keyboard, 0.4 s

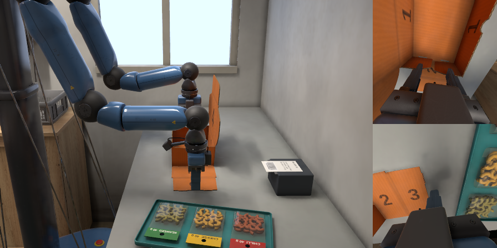R 30 536 936, 0 100 0, 1 0 -100, 0. L 15 478 1354, 1 100 0, -100 1 -1, 61. Base. Camera 568, 0 33 94, 100 0 0

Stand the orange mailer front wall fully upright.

R> d3 f1
